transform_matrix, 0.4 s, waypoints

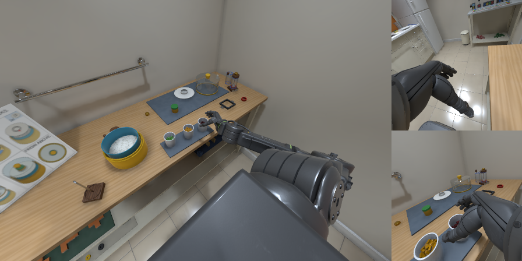R 455 -398 124, 78 32 -55, 44 -89 11, 71, tips 12 -2 105, 18 81 105, 3 81 105, -11 82 103, -23 82 89. L 340 360 152, 36 20 -91, 59 -81 5, 81, tips 13 10 103, 18 -89 104, 3 -90 105, -11 -90 102, -24 -88 86. Base. Head -40 49. Camera 112 -51 589, 51 -42 -75, -64 -77 0
right matrix: 0.451 0.443 0.775 0.455 0.330 -0.889 0.316 -0.398 0.829 0.114 -0.547 0.124; gripper: 0.071; thumb: 0.012 -0.002 0.105; index: 0.018 0.081 0.105; middle: 0.003 0.081 0.105; ring: -0.011 0.082 0.103; little: -0.023 0.082 0.089
left matrix: 0.724 0.586 0.363 0.340 0.553 -0.808 0.204 0.360 0.413 0.053 -0.909 0.152; gripper: 0.081; thumb: 0.013 0.010 0.103; index: 0.018 -0.089 0.104; middle: 0.003 -0.090 0.105; ring: -0.011 -0.090 0.102; little: -0.024 -0.088 0.086
base: 0.000 0.000 0.000
head: -0.698 0.848

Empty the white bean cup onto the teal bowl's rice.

right matrix: 0.510 0.340 0.790 0.448 0.181 -0.940 0.288 -0.433 0.841 -0.004 -0.541 0.103; gripper: 0.070
left matrix: 0.724 0.587 0.363 0.340 0.553 -0.808 0.203 0.360 0.412 0.054 -0.910 0.152
